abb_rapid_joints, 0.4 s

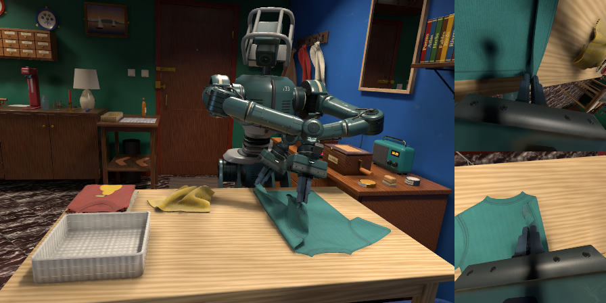R joints 91 7 -104 73 -114 81 -112, 585 -34 906, 42 -23 -88, 1 -97 25, 4. L joints 81 20 -109 123 -119 48 -69, 277 -69 847, -1 -50 -87, 1 -87 50, 6. Torso joints 381. Base. Camera 1334 -399 1229, -96 18 -23, 17 98 5
T_ROB_R: MoveAbsJ [90.6,6.8,-103.7,73.2,-114.1,80.8,-112.1], vmax, fine, tool0;
T_ROB_R: g_MoveTo 3.9;
T_ROB_L: MoveAbsJ [80.8,20.3,-108.6,122.9,-119.3,48.2,-68.9], vmax, fine, tool0;
T_ROB_L: g_MoveTo 5.6;
Set_torso [381.1];
Set_base [0.0,0.0,0.0];

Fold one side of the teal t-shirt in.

T_ROB_R: MoveAbsJ [86.5,-5.0,-106.9,60.8,-116.5,81.1,-111.7], vmax, fine, tool0;
T_ROB_R: g_MoveTo 6.4;
T_ROB_L: MoveAbsJ [76.0,28.5,-109.6,125.3,-127.0,39.2,-71.6], vmax, fine, tool0;
T_ROB_L: g_MoveTo 7.1;
Set_base [-0.3,0.1,0.0];
